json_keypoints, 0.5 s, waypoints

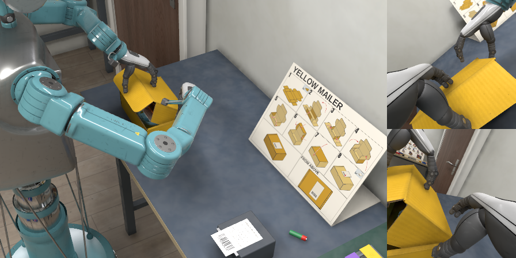R 506 -81 122, -12 40 -91, 61 75 25, 78, tips 16 0 125, 22 91 126, 4 95 126. L 416 34 161, -6 -9 -99, -100 3 5, 83, tips 15 2 124, 21 -95 125, 5 -96 125. Base. Camera -108 -1278 1214, 36 66 -66, 87 -48 0
{"right": {"points": [520.0, -128.5, 231.1, 476.0, -117.4, 109.6, 536.2, -43.8, 134.2], "thumb": [15.5, -0.1, 124.8], "index": [21.6, 90.9, 125.9], "middle": [4.4, 95.2, 125.6]}, "left": {"points": [422.9, 45.3, 280.6, 364.8, 35.5, 164.2, 467.4, 32.5, 158.6], "thumb": [14.7, 2.2, 124.3], "index": [21.5, -95.2, 125.4], "middle": [4.5, -95.8, 125.1]}, "base": [0.0, 0.0, 0.000]}

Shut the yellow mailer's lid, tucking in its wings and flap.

{"right": {"points": [558.6, -119.0, 173.8, 490.4, -113.3, 63.0, 560.7, -40.9, 69.6], "thumb": [15.5, -1.4, 124.8], "index": [21.5, 94.3, 125.8], "middle": [4.4, 95.4, 125.6]}, "left": {"points": [413.9, 46.9, 265.7, 372.4, 35.9, 142.7, 473.6, 33.1, 150.7], "thumb": [14.9, 1.4, 124.4], "index": [21.5, -95.4, 125.4], "middle": [4.5, -95.4, 125.2]}, "base": [0.2, 0.2, 0.000]}
